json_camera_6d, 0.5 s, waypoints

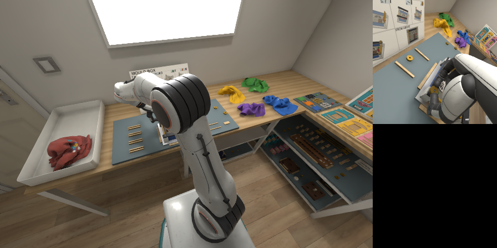R -162 -26 821, 0 67 74, 89 -34 31, 7, tips 22 46 155, 25 85 157, 9 64 89, -15 61 79, -31 59 72. Base. Camera 669, 0 -68 -74
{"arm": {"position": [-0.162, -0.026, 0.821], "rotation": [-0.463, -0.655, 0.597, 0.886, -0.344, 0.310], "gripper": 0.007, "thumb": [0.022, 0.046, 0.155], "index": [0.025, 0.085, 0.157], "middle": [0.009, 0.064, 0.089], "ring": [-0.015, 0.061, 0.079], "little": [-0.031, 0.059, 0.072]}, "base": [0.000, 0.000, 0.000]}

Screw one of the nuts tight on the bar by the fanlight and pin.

{"arm": {"position": [-0.162, -0.024, 0.821], "rotation": [-0.212, -0.715, 0.666, 0.977, -0.157, 0.142], "gripper": 0.000, "thumb": [0.026, 0.062, 0.148], "index": [0.028, 0.071, 0.149], "middle": [0.009, 0.063, 0.090], "ring": [-0.015, 0.061, 0.079], "little": [-0.030, 0.059, 0.073]}, "base": [0.000, 0.000, 0.000]}
